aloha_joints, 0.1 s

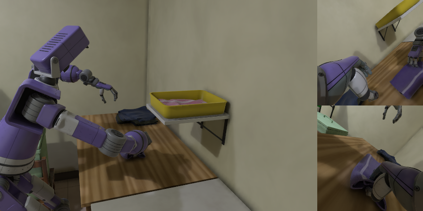R joints 88 21 -89 67 117 -41 -70, 515 54 17, 1 22 -98, -1 98 22, 12, tips 17 39 120, 20 65 124, 4 67 124, -13 68 121. L joints 98 107 -72 131 81 -35 16, 424 354 281, 25 -7 -97, -93 25 -26, 52, tips 15 -13 125, 21 -80 125, 4 -81 125, -13 -80 122. Torso joints 425. Base. Camera 189 -1158 731, 34 89 -30, 94 -35 4
[1.705, 1.870, -1.257, 2.279, 1.421, -0.618, 0.285, 0.54, 0.015, -0.013, 0.125, 0.021, -0.080, 0.125, 0.004, -0.081, 0.125, -0.013, -0.080, 0.122, 1.539, 0.364, -1.550, 1.166, 2.048, -0.720, -1.228, 0.13, 0.017, 0.039, 0.120, 0.020, 0.065, 0.124, 0.004, 0.067, 0.124, -0.013, 0.068, 0.121, 0.425, 0.000, 0.000, 0.000]

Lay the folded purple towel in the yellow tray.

[1.705, 1.869, -1.256, 2.278, 1.421, -0.618, 0.285, 0.54, 0.015, -0.013, 0.125, 0.021, -0.080, 0.125, 0.004, -0.081, 0.125, -0.013, -0.080, 0.122, 1.520, 0.361, -1.529, 1.152, 2.064, -0.726, -1.260, 0.30, 0.015, 0.023, 0.125, 0.021, 0.069, 0.125, 0.004, 0.068, 0.125, -0.013, 0.070, 0.122, 0.425, 0.000, 0.000, 0.000]
